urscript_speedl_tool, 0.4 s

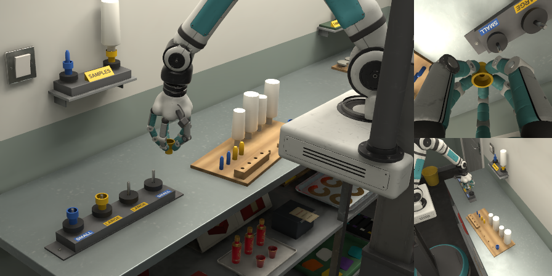R -74 701 1464, -9 99 11, -80 -14 59, 25, tips 0 -22 146, 19 -6 146, 11 15 146, -11 17 146, -20 -7 146. Base. Camera 865, 2 42 91, 100 -4 0

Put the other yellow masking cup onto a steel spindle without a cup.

speedl(in_tool([0.224, 0.051, 0.015, 0.04, -0.04, 0.16]), a=5)
rq_move(239)
set_thumb([0.000, 0.000, 0.000])
set_index([0.000, 0.000, 0.000])
set_middle([0.000, 0.000, 0.000])
set_ring([0.000, 0.000, 0.000])
set_little([0.000, 0.002, -0.003])
set_base([0.000, 0.000, 0.000])
